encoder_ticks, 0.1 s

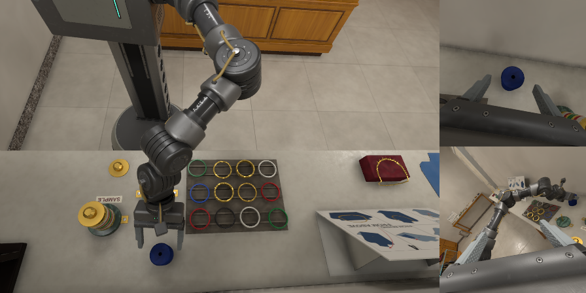R joints 116 20 -47 131 -66 2 -6, 329 64 515, 22 88 -42, 83 -39 -40, 110. L joints 95 32 -108 77 -50 -20 -46, 751 281 108, 61 1 -79, 1 -100 0, 88. Torso joints 735. Base. Camera 790 378 765, -45 6 -89, -5 99 9
3365,2273,1510,3535,1298,2066,1976,110,3133,2407,824,2925,1481,1826,1521,88,735,0,0,2048

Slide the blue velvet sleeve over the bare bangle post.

3364,2273,1510,3534,1298,2066,1974,110,3106,2386,818,2867,1514,1839,1490,88,735,0,0,2048
